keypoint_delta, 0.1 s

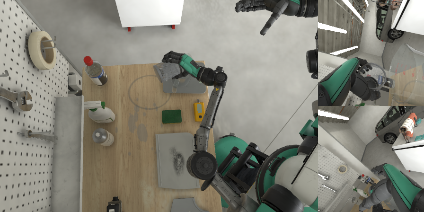R 286 630 439, -81 25 -53, -53 9 84, 96, tips 15 -12 123, 21 106 124, 4 106 125, -13 107 122, -28 104 102. L 51 931 405, -79 61 0, 39 50 -77, 70, tips 14 -3 124, 21 -87 125, 4 -90 125, -12 -88 122, -27 -88 109. Camera 2047, 0 97 24, 100 0 0

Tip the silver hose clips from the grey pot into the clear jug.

R500500500 L513511506477473503496489484t500468497i499516499m501513499r500505500l500500500
